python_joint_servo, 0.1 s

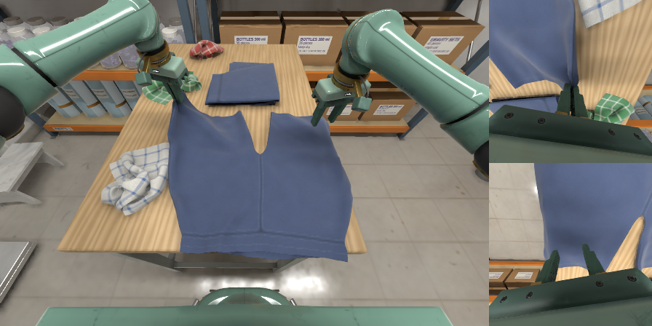R joints 85 38 -62 92 117 -126 76, 584 -223 895, 10 3 -99, -26 97 0, 44. L joints 99 29 -79 68 114 -106 52, 665 200 909, 15 -6 -99, 34 94 -1, 4. Torso joints 222. Base. Head 0 55. Camera 190 0 1244, 57 0 -82, 0 -100 0
right.servo_j([1.481, 0.671, -1.084, 1.601, 2.037, -2.201, 1.332])
right.gripper.move(0.044)
left.servo_j([1.735, 0.506, -1.387, 1.188, 1.996, -1.848, 0.908])
left.gripper.move(0.004)
torso.move(0.222)
base.move(0.000, 0.000, 0.000)
head.move(-0.001, 0.960)

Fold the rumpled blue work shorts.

right.servo_j([1.552, 0.667, -1.179, 1.721, 2.158, -2.221, 1.546])
left.servo_j([1.735, 0.506, -1.387, 1.189, 1.995, -1.848, 0.909])
left.gripper.move(0.005)
